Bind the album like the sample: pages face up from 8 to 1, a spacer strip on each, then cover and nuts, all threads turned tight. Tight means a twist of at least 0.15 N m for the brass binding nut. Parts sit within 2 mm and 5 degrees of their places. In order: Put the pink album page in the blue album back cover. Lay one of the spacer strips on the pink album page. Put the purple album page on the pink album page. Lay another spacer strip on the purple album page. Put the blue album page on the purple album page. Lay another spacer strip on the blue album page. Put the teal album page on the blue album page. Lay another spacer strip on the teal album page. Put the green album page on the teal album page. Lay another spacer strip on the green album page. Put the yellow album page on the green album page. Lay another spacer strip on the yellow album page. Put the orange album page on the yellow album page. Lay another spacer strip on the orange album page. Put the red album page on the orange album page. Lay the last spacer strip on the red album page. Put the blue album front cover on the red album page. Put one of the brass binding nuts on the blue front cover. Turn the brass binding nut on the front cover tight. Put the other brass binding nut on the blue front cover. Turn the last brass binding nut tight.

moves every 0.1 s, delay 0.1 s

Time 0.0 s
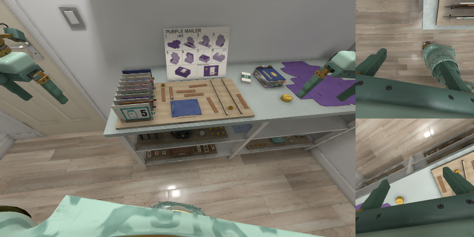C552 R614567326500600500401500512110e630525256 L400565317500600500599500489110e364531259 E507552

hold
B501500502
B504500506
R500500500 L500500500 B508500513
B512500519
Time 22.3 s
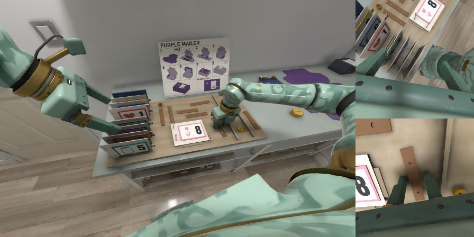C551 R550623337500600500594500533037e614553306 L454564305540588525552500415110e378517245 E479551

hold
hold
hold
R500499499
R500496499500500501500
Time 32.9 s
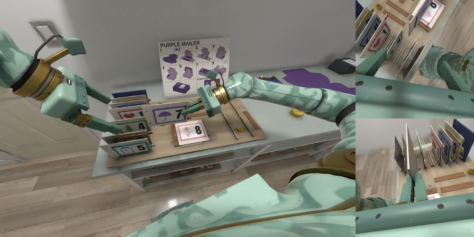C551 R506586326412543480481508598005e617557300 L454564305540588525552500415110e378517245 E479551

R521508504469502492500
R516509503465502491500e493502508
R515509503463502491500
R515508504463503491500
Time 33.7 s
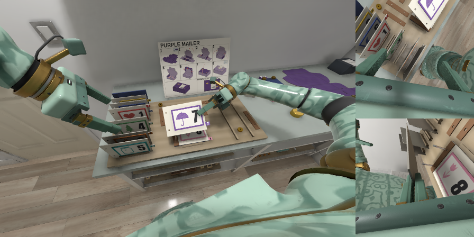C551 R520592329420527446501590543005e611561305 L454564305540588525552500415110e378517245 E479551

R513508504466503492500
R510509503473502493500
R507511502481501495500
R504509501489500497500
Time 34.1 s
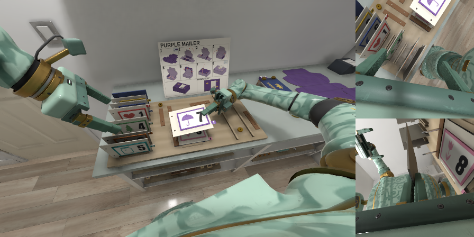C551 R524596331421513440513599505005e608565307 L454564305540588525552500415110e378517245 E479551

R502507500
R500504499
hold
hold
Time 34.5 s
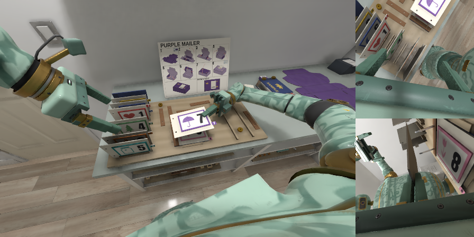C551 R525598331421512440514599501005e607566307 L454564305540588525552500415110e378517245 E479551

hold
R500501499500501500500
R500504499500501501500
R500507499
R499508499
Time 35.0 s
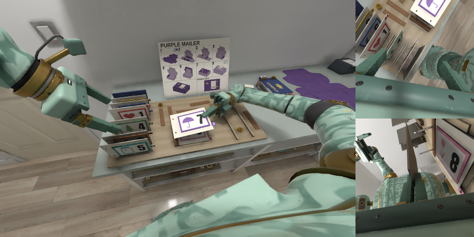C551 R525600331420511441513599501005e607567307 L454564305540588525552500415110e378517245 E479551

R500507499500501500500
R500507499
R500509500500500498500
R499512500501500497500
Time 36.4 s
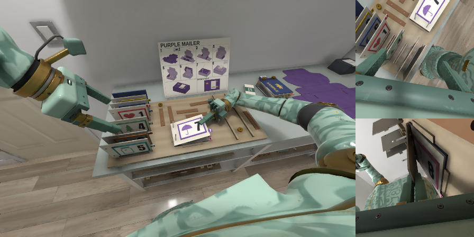C551 R524611331422522441525597503005e604569308 L454564305540588525552500415110e378517245 E479551

hold
hold
hold
R501500500
R503502500501500497500
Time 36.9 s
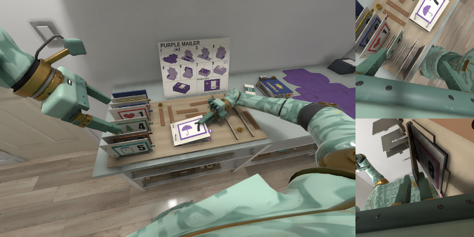C551 R524611331422522441525597503017e604569308 L454564305540588525552500415110e378517245 E479551

R506504501501500495500
R511506502502500491500
R517508503502500489500
R523504504502500491500
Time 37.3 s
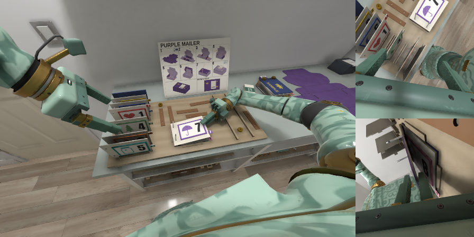C551 R528614332425532442535593505017e606567308 L454564305540588525552500415110e378517245 E479551

R526499505501500493500
R524492507501502494500
R518488510501506492500
R508489516501512485500
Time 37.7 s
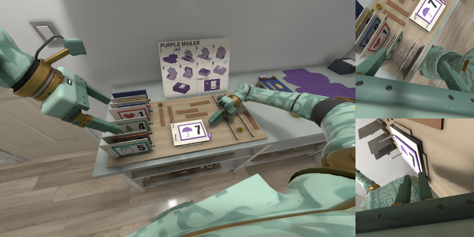C551 R538612335427540445545589505017e611562306 L454564305540588525552500415110e378517245 E479551

R500494522501518479500
R495499526501523475500
R494502528501527473500
R494502529501529473500
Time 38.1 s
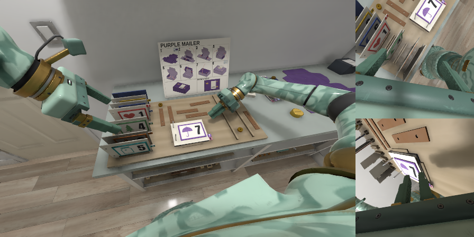C551 R536611345432566468572568489017e614556305 L454564305540588525552500415110e378517245 E479551

R494502530501530475500
R494502530500531476500e492492511
R494502529500532477500e487493516
R495502528498533478500
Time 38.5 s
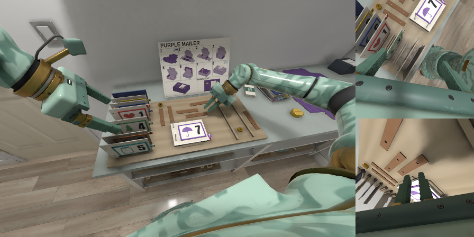C551 R534612358453588495580540455017e611552309 L454564305540588525552500415110e378517245 E479551

R495502527497534480500
R495503527495535481500
R495503526493535482500
R496503524491533483500
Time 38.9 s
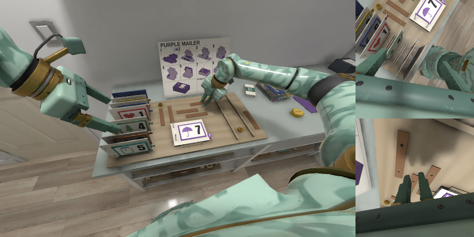C551 R532613369479598506556517419017e599552319 L454564305540588525552500415110e378517245 E479551

R496503521491530484500
R497503514493523488500
R498502508495516492500
R500501504497508496500
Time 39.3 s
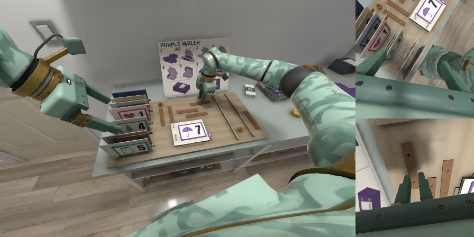C551 R531614376498600501527501404017e585551326 L454564305540588525552500415110e378517245 E479551

R500500501499503498500
hold
hold
R500503500500500499520
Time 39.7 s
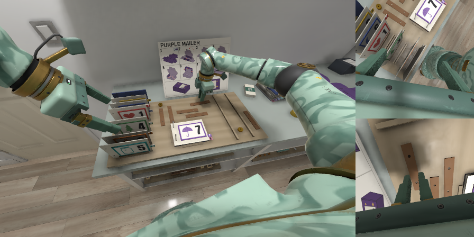C551 R531614377500600500524500403017e583551327 L454564305540588525552500415110e378517245 E479551

R501508501
R501513501501499498500
R502515501501499497500
R501514501
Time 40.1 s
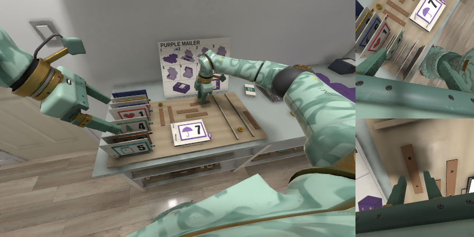C551 R531619377503600501525500403037e582553327 L454564305540588525552500415110e378517245 E479551

R500511500
R500508500
R501505500
R500502500
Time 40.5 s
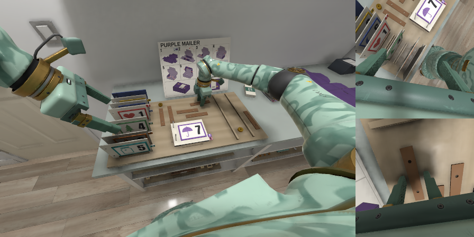C551 R531622378504600501525500403037e581554327 L454564305540588525552500415110e378517245 E479551

hold
hold
R500500499501500500464
hold
hold
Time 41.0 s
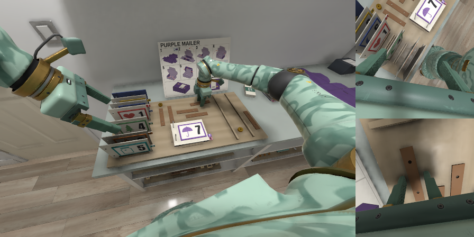C551 R531622378504600502525501403021e581555327 L454564305540588525552500415110e378517245 E479551

hold
R500498500
R500493499
R496485494499495500500
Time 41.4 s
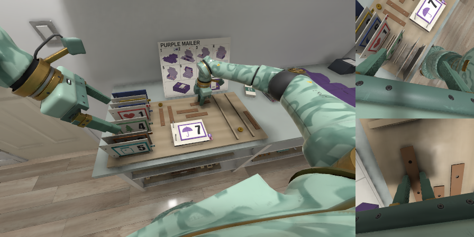C551 R531622377504600502525501403021e581554327 L454564305540588525552500415110e378517245 E479551

R490478485498488500500
R482475473497479501500
R474476462496469502500
R469478454495463502500
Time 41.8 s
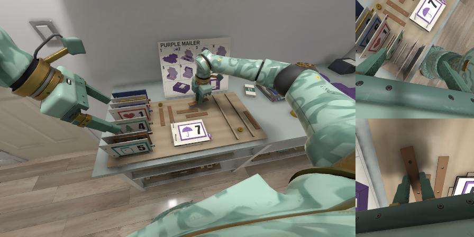C551 R525612367502600499552498414021e583549327 L454564305540588525552500415110e378517245 E479551

R467480451496461502500
R466481450497460502500
R465482449498460502500
R464485448500460503500
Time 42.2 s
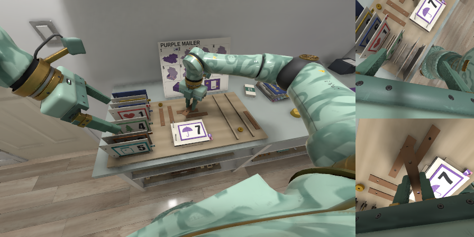C551 R511605347502600496589497455021e580545328 L454564305540588524552500415110e378517245 E479551

R465488448501460503500
R468494453502462502500
R472499460502468501500
R480503471502477501500
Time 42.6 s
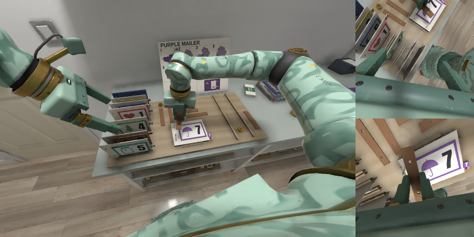C551 R499602328501600499600499506021e571543331 L454564305540588525552500415110e378517245 E479551

R489504483501488501500
R496503493500495501500
R499502498
hold
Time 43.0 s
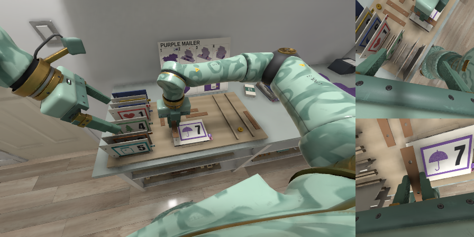C551 R496603324500600500598500518021e568543331 L454564305540588525552500415110e378517245 E479551

hold
hold
R500502500501500500500
R500504501502500500500
R501506501502500499500
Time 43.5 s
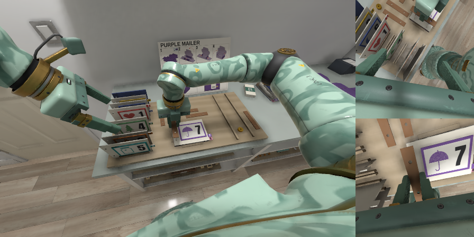C551 R496604324500600501598500518021e568544331 L454564305540588525552500415110e378517245 E479551

R501508500502500499500
R501509500
R500509500501500500500
R500511500
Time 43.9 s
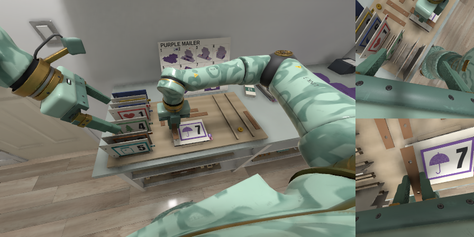C551 R496607325501600503598499518021e568545331 L454564305540588525552500415110e378517245 E479551

R500516499
R500521499
R500521500
R500517500
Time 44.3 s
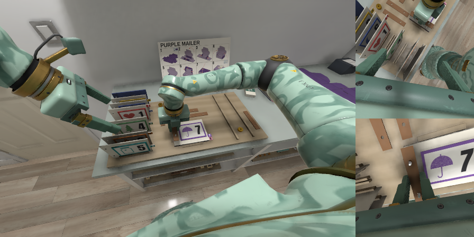C551 R496614324501600503598499518021e567550331 L454564305540588525552500415110e378517245 E479551

R500511500
R500506499
hold
hold
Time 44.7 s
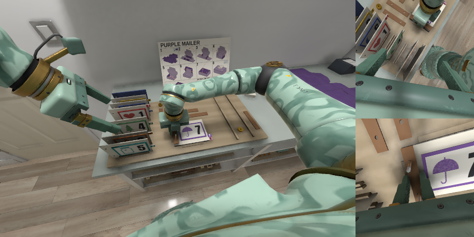C551 R496619325501600503598499518021e567552330 L454564305540588525552500415110e378517245 E479551

R500500499500500500510
R500500499500500500508
R500499500
hold
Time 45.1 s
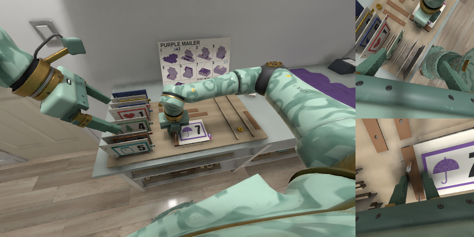C551 R496619324501600504598499518029e567552330 L454564305540588525552500415110e378517245 E479551

R500498500
R500493500
R500486500
R499475501500498501500
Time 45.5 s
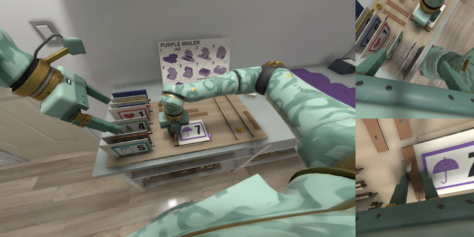C551 R496617325501600504598499518029e567550331 L454564305540588525552500415110e378517245 E479551

R498469502500496503500
R494471507501489508500
R490479512503482512500
R485488516504476517500
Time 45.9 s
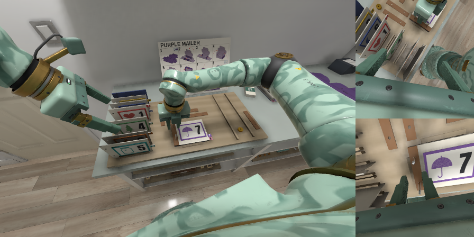C551 R494606327493600504596506529029e571545331 L454564305540588525552500415110e378517245 E479551

R482493519505473521500
R482496521507472523500e527513491
R482496521509472525500e524514490
R482496521511473525500
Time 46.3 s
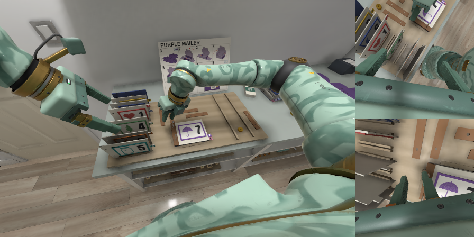C551 R486603334463593502572527564029e581550327 L454564305540588525552500415110e378517245 E479551

R482496521513475526500
R482496521515476526500
R483496521517476525500
R484497521519477524500
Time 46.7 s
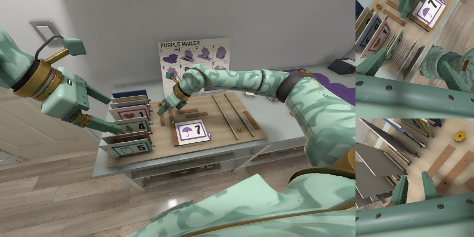C551 R478602343432574497531533589029e586558324 L454564305540588525552500415110e378517245 E479551

R485498520520478523500
R486499519521480521500
R487499516520482519500
R490499512515486514500
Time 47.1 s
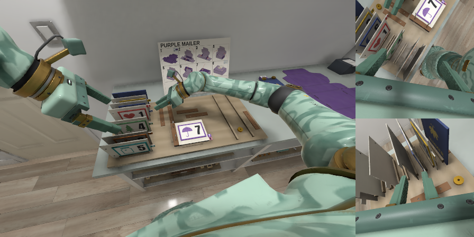C551 R472601350415551489493510599029e582569322 L454564305540588525552500415110e378517245 E479551

R494499507510490509500
R497499503506495504500
hold
hold
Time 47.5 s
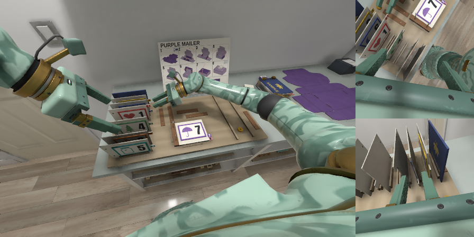C551 R469601353411542483480497598029e579572321 L454564305540588525552500415110e378517245 E479551

R497501499500500500492
R492503498
R485506497
R480509496
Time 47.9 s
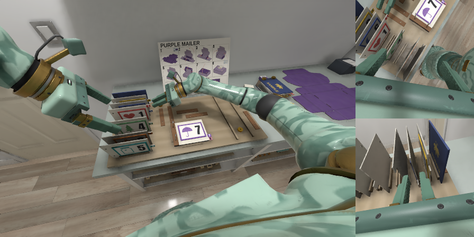C551 R467601353411542483480497598021e576573322 L454564305540588525552500415110e378517245 E479551

R477510495
R478511496
R483508497500501500500
R489505497
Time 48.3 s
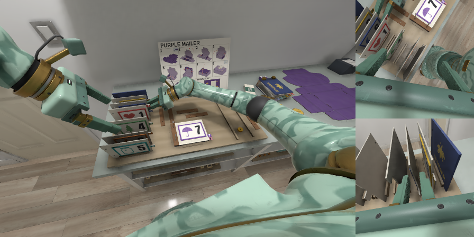C551 R458606351411542483480497598021e568576322 L454564305540588525552500415110e378517245 E479551

R495502498
hold
hold
hold
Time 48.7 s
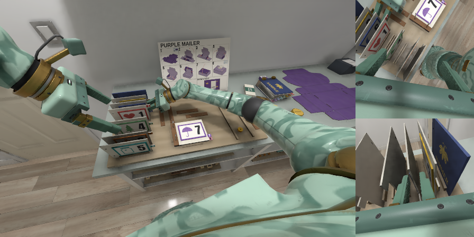C551 R456607351411542484481497598021e567576322 L454564305540588525552500415110e378517245 E479551

R500499500500500500479
hold
hold
hold
R501496500
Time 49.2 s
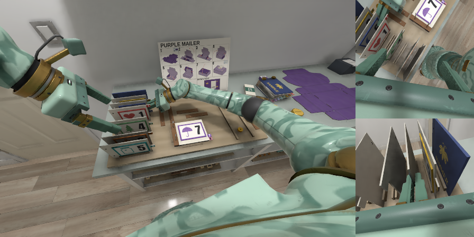C551 R456607351411542483480497598005e567576322 L454564305540588525552500415110e378517245 E479551

R503492500
R509482501
R516473503
R526465505
